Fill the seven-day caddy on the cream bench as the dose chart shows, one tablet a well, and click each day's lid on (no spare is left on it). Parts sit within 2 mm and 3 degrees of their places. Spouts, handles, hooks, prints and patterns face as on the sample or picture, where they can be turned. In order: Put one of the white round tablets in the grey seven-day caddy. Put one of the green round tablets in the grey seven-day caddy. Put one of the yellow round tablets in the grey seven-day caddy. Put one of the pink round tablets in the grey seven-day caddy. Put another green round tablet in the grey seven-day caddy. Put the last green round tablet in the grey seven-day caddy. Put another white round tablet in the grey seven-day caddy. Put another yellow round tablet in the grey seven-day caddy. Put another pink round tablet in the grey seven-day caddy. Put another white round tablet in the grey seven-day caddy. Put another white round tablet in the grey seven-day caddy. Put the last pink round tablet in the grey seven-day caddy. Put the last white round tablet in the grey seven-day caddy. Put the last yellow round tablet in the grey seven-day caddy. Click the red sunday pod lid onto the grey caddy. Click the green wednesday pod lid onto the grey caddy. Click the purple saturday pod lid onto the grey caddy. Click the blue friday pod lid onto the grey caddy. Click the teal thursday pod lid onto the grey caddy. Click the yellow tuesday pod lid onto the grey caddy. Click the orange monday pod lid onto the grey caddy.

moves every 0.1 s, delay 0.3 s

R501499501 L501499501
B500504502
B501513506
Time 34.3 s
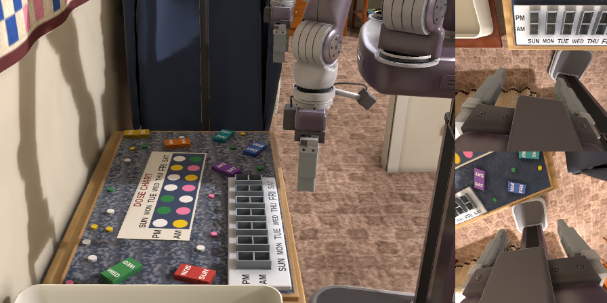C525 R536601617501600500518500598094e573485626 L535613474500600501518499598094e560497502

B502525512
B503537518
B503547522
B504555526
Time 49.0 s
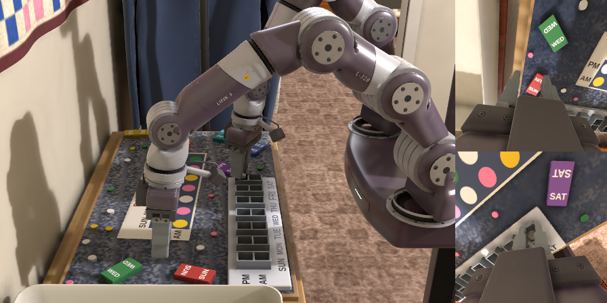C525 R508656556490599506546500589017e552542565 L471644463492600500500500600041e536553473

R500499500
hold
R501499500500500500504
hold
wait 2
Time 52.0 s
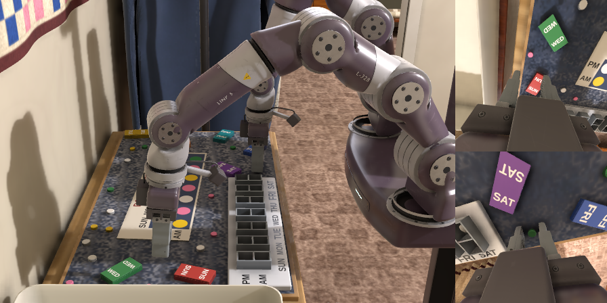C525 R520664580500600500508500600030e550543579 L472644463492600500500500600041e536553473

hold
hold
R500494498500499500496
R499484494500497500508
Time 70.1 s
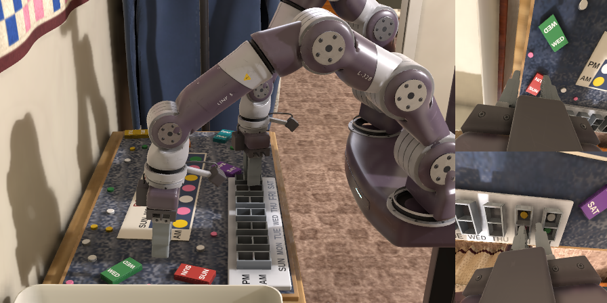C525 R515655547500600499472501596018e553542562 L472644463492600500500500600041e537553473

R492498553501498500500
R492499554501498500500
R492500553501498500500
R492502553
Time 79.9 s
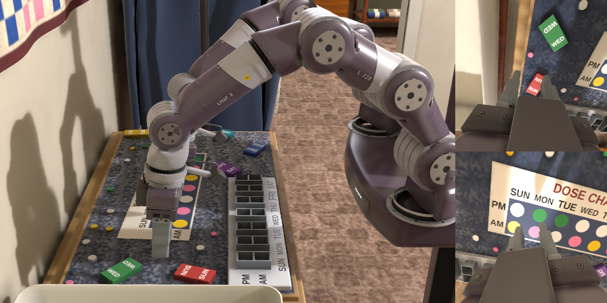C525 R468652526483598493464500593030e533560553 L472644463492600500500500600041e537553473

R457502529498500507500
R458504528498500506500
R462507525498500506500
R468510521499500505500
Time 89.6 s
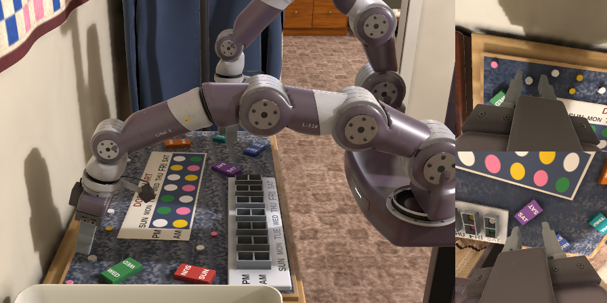C525 R501643581499600498463502593041e554540579 L432657483471596502505499600032e516583482

hold
hold
hold
R500499499
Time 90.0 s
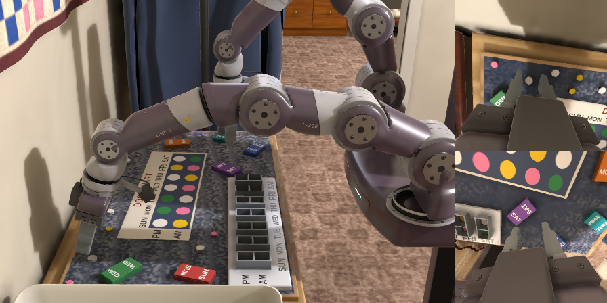C525 R501644583500600500464500593041e553540580 L432657483471596502505499600032e516583482

hold
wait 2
L502506500499500500500
L502513499
L502514499
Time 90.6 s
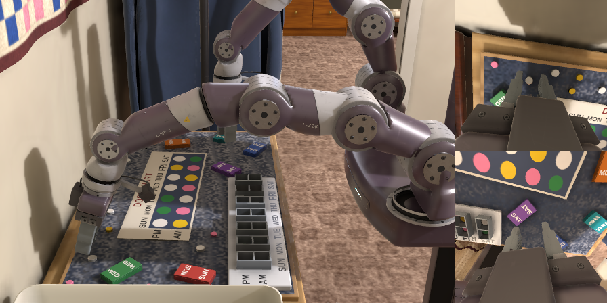C525 R500644583500600500464500593041e553540580 L432657483471596502505499600032e516583482

L501511499
L501507500
hold
hold
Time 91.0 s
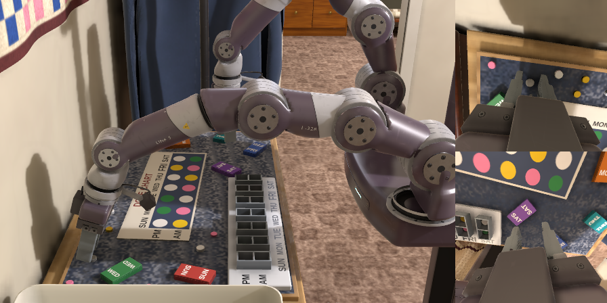C525 R500644583500600500464500593041e553540580 L432662483471596501505500600032e515585482

L502499500500500500484
hold
L501499500
L501499500500500500497
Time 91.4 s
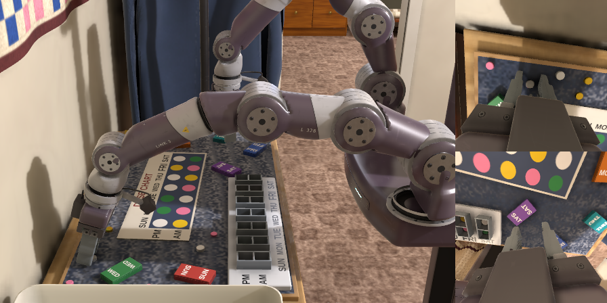C525 R500644583500600500464500593041e553540580 L432664483471596501505500600032e515586482

L501499500
hold
L502497500500500500496
L507491500500503500508
L514484499500506500500
L526480498500509500500
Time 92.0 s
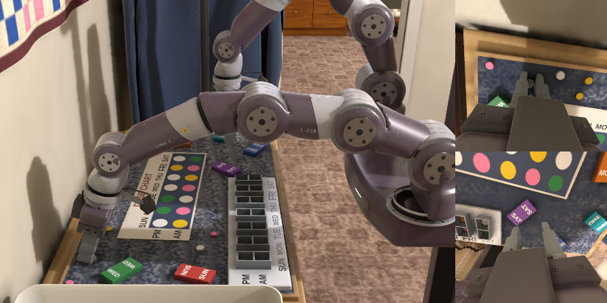C525 R500644583500600500464500593041e553540580 L432664483471596501505500600017e515587482

L538481498500513500500
L546484497500515500500
L551487496500516499500
L553489496500517499500
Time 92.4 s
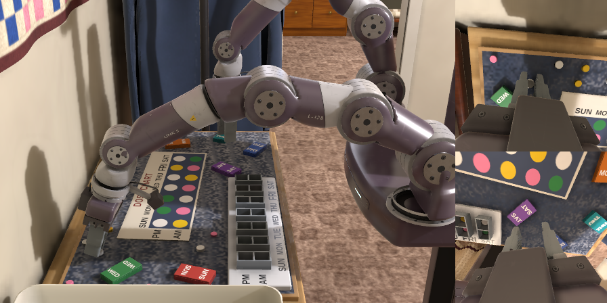C525 R500644583500600500464500593041e553540580 L438659483470595503513500599017e519576481

L553491497500517499500
L554493497500517498500
L554494497500518498500
L554496496500518499500
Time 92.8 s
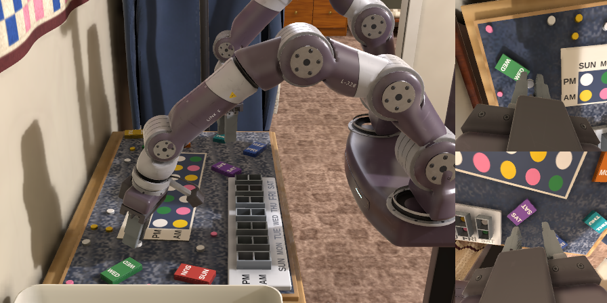C525 R501644583500600500464500593041e553540580 L458653481471595510535501594017e533558479

L554497496500517499500
L554498496500517499500
L553499497500517499500
L547502497500515499500
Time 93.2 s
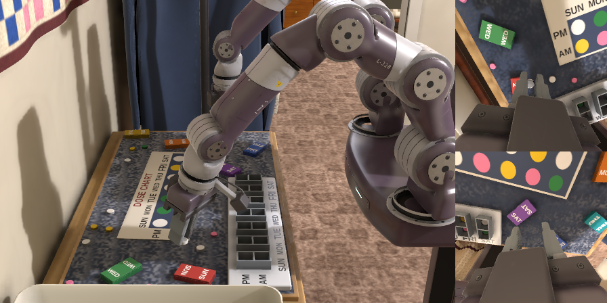C525 R500644583500600500464500593041e553541580 L478650480474595516555501583017e546548477

L540504497500513499500
L529506498499510499500
L519506499499506499500
L509504499500503499500
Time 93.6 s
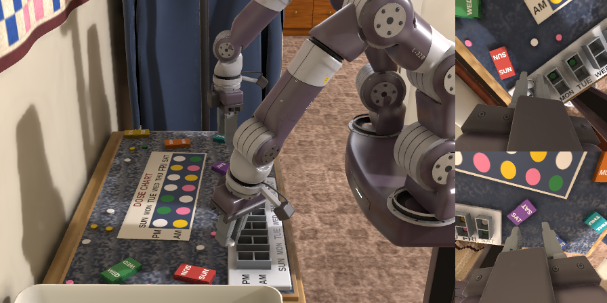C525 R501644583500600500464500593041e553541580 L502650478479595522575501566017e559543475

L503501500
hold
L501499500
L501499501
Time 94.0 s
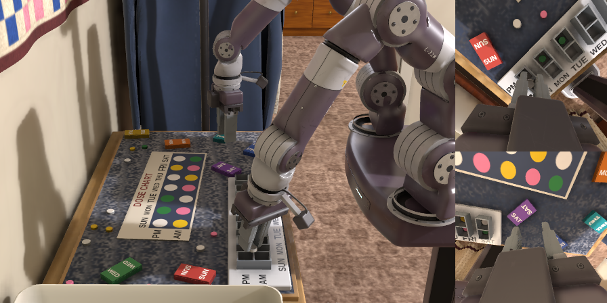C525 R500644583500600500464500593041e552541580 L511652478483596524582500558017e563543475

L502500504e498499501
L502502508e498499502
R501500500 L502504507e497501502
L502506504e497503501
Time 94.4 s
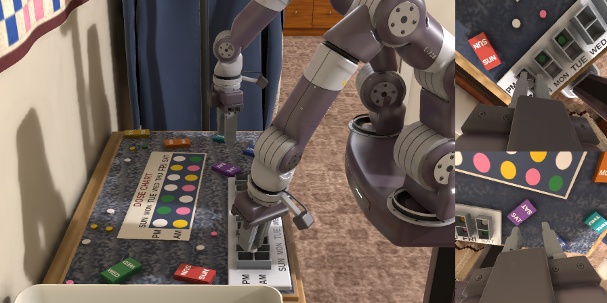C525 R500644583500600500464500593041e553541580 L511653478483596524582500558017e563543475

L502506502e497504500
L501506501e496504499
Le497502499
hold
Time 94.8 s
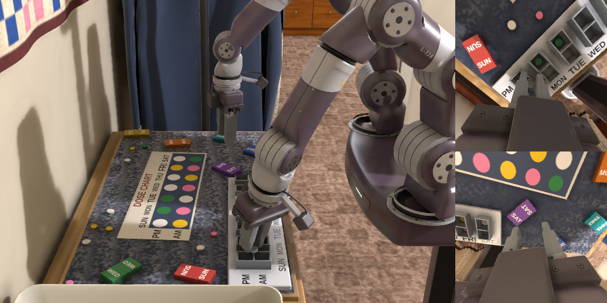C525 R500644583500600500464500593041e552540580 L512655480483596524582500558017e562543475

L501499500
L500497499
L494497495
L490498491
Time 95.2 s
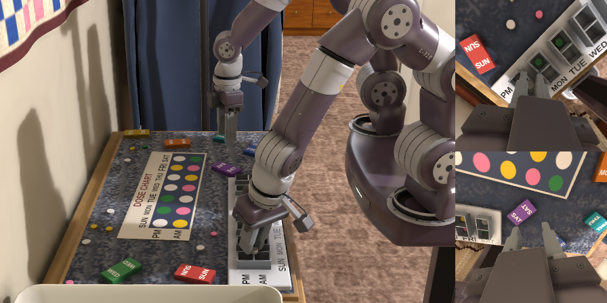C525 R501644583500600500464500593041e552541580 L512656481483596524582500558017e561544475

L491500492
L495501496
hold
hold
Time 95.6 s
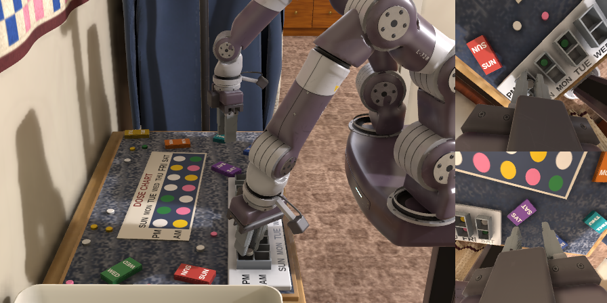C525 R500644583500600500464500593041e552541580 L509655478483596524582500557017e559544474

hold
L501499500500500500510
L501499500500500500505
hold
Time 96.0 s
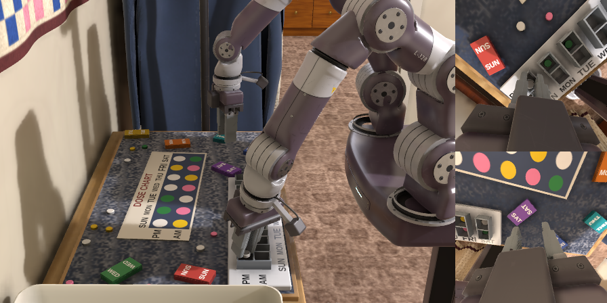C525 R501644583500600500464500593041e553540580 L508656478483596524582500558017e558545474

L501500500
L495498502
L485494507500497500500
L472492513500494500500
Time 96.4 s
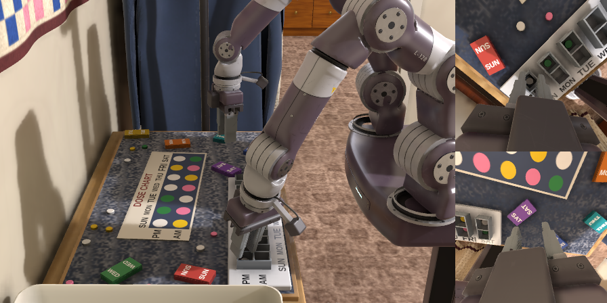C525 R501644583500600500464500593041e552541580 L508656478483596524582500558022e558545474

L461494518500492501500
L454495522500491501508
L451496524500491501500
L449497524501491501500
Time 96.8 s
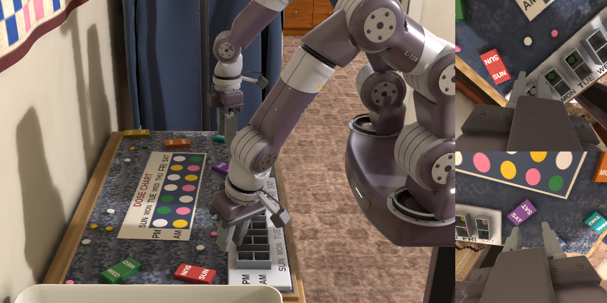C525 R501644583500600500464500593041e552541580 L499654481482596523578500562022e555545475

L448498523501490501500
L448499523500490501500
L448500524500490501500
L448501524501490501500
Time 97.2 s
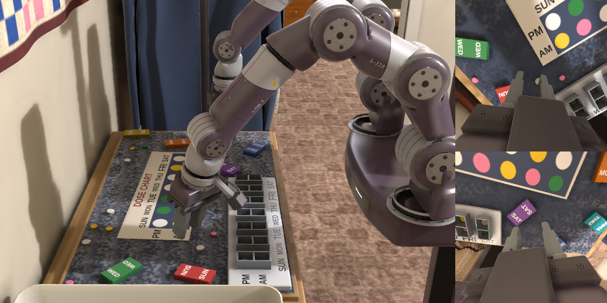C525 R500644583500600500464500593041e553540580 L478653491479596520569500572030e543550480

L449503523501490501500
L451505522500490501500
L456508520500491502500
L466510516500493502500
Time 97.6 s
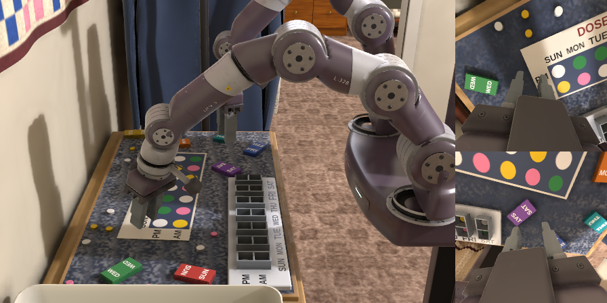C525 R500644583500600500464500593041e553540580 L455654501477596517558500581030e530561486

L477511511501495502500
L488509505501497501500
hold
L499500500500499501500
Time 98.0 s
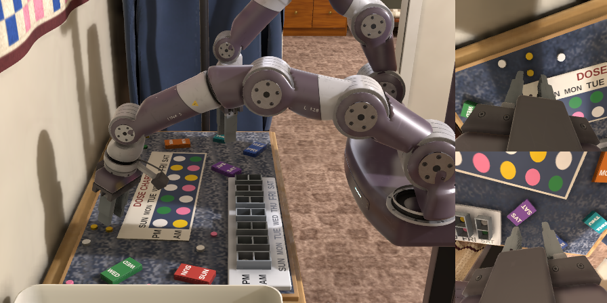C525 R500644583500600500464500593041e553540580 L438658509475596513548500588030e519578492

hold
hold
L501505500
L500511500
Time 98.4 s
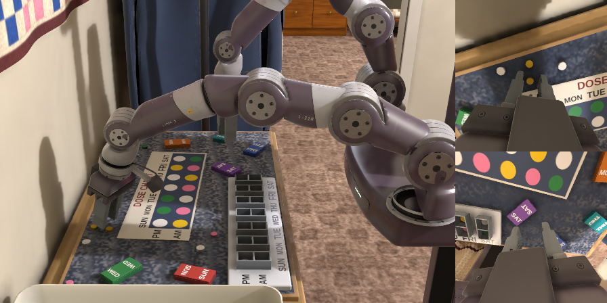C525 R501644583500600500464500593041e553540580 L436660510474596513546500589030e517583493

L500509500
L501504500
L501500500
hold
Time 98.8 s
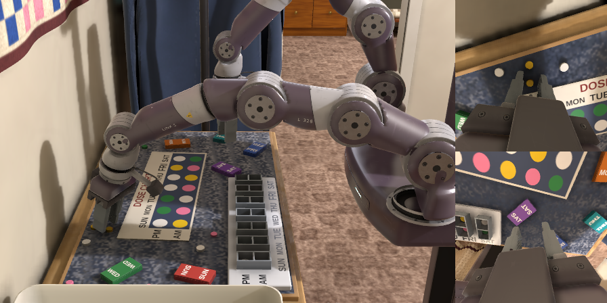C525 R501644583500600500464500593041e553540580 L436662510474596513546500589030e516585493

L501499500501500500484
hold
hold
L501499499500500501497
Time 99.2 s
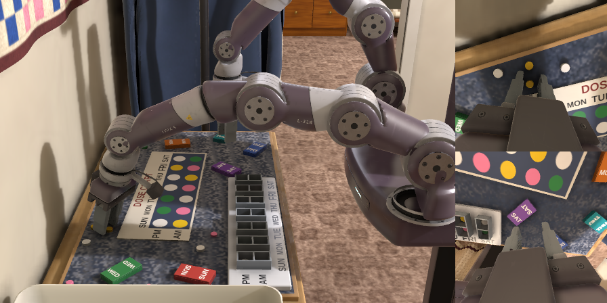C525 R501644583500600500464500593041e553540580 L436664510474596513546500589030e516586493

hold
hold
L503498500500500500496
L508492498500502500508
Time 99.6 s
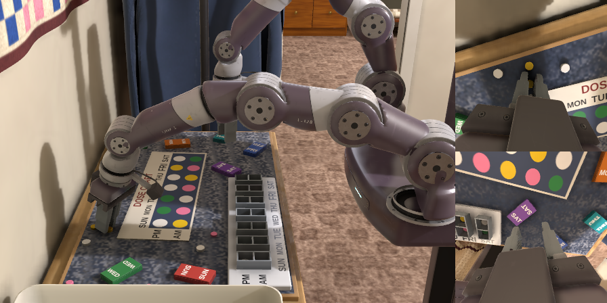C525 R500644583500600500464500593041e553540580 L436664510473595514546500589014e516586493

L515485494500503500500
L526482489500505499500
L536484486499507499500
L544487484499508499500
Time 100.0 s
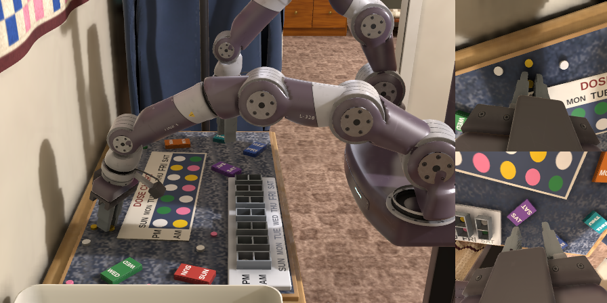C525 R500644583500600500464500593041e553540580 L438662510473595514548500588014e517583493

L548489482500508499500
L550491480500509499500
L551492480500509499500
L551494481500509499500
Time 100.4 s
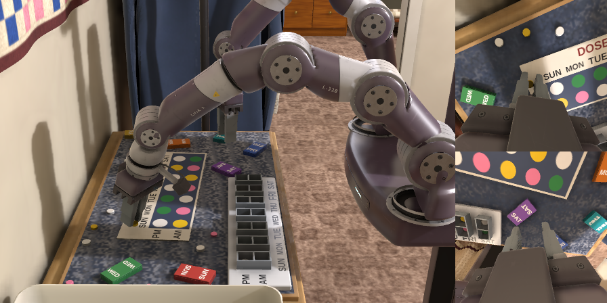C525 R501644583500600500464500593041e553540580 L453656504475595516556501583014e526566489

L550495481500509499500
L550496481499509499500
L551497480499509499500
L550499481500509499500
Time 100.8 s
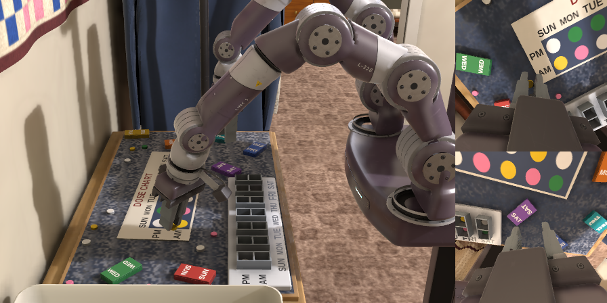C525 R501644583500600500464500593041e553540580 L474653495477595520566501575014e539553484

L550500481500509499500
L545502482500508499500
L539504485499507499500
L529506489499506499500
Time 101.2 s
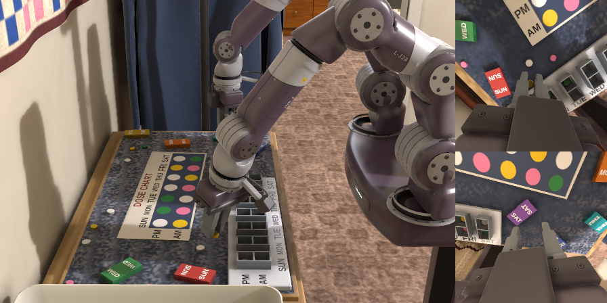C525 R501644583500600500464500593041e552540580 L495652487479595523575501566014e552546479

L520508493500504499500
L510508496500502499500
L504506498
hold
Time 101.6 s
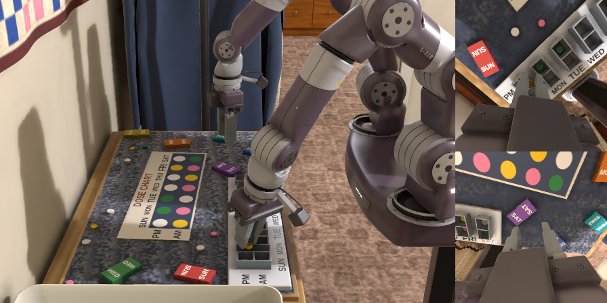C525 R501644583500600500464500593041e552541580 L510654481482595524581501558014e562543476

hold
L501499500
L502497500
L507497496
L513498491
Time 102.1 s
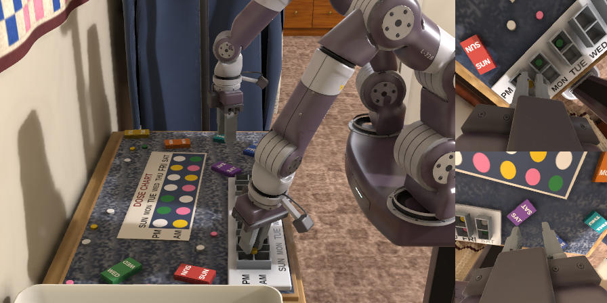C525 R501644583500600500464500593041e552541580 L511656481483595524582500558014e561544475

L511500492
L506501496
hold
L501500499
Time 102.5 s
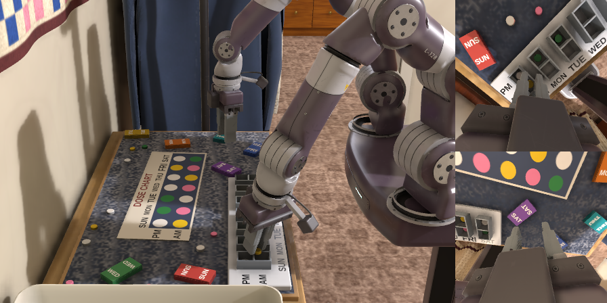C525 R500644583500600500464500593041e552541580 L514655479483595524582500558014e564543475

hold
hold
L501500501
hold
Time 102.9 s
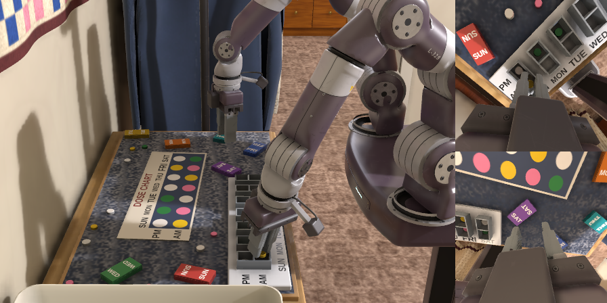C525 R500644583500600500464500593041e552541580 L515656478483596524582500558014e564544474

L501500501
L501500500500500500510
L501499500500500500505
L499498500500499500500
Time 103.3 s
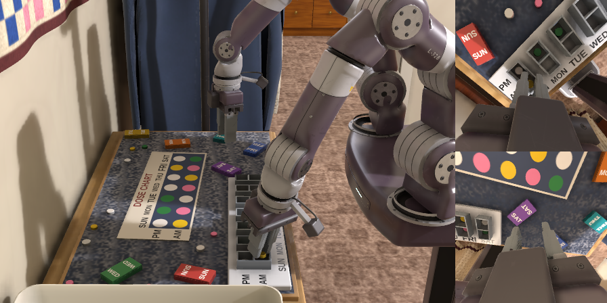C525 R500644583500600500464500593041e552541580 L515656478483596524582500558014e564544474

L490495497499495499500
L480493493498491498500
L469493490497486498500
L461495488496483497509
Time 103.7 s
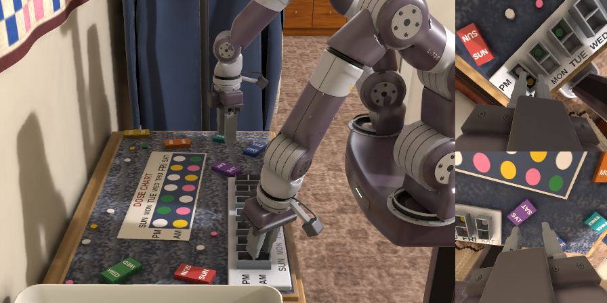C525 R501644583500600500464500593041e552541580 L515656478483596524581500559019e564544474

L458497487496482496500
L458498486496482496500
L458499486497482496500
L458500487497481496500
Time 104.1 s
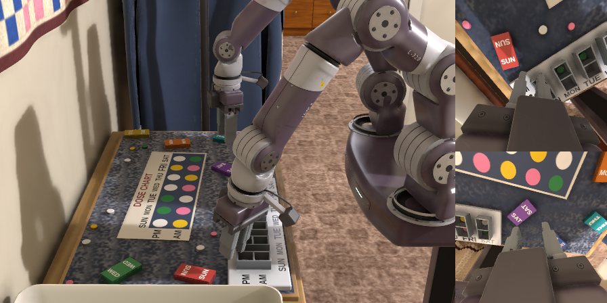C525 R500644583500600500464500593041e552541580 L500653473483597515567499575028e556544474

L458502487497481496500
L459504487497482496500
L461507488498482496500
L466510489498484497500
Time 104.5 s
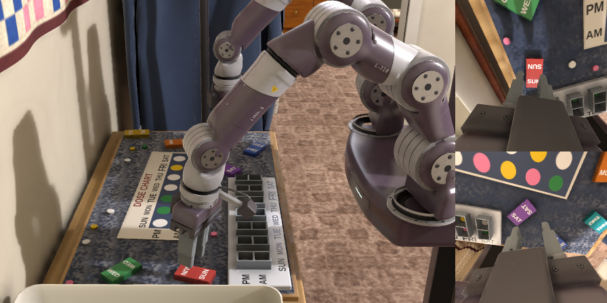C525 R501644583500600500464500593041e553540580 L482654467488599507544499590028e543550473

L475513492499487497500
L485513496499490498500
L494508498
hold
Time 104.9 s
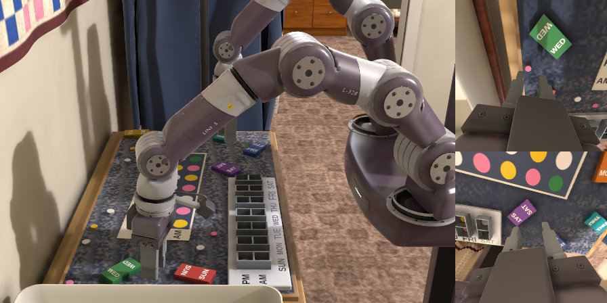C525 R500644583500600500464500593041e553540580 L466658462494600501520500598028e530562472

hold
hold
L500505501501500500500
L500510502
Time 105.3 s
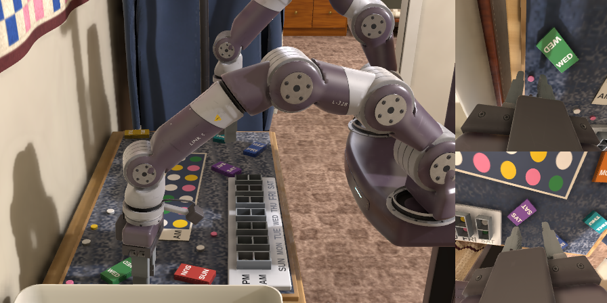C525 R501644583500600500464500593041e553540580 L463661461495600500514500599028e525568471

L500509501
L501504500
hold
hold
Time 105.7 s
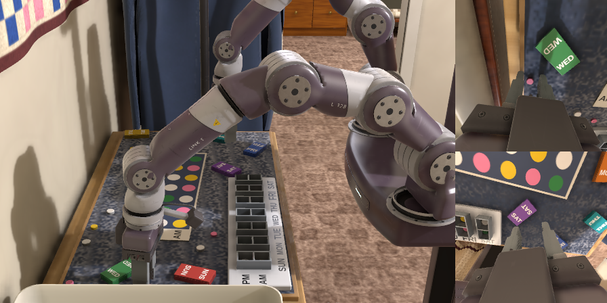C525 R500644583500600500464500593041e553540580 L463664462495600501514500599028e525569471

hold
L501499501500500501484
hold
L501499500500500500500
hold
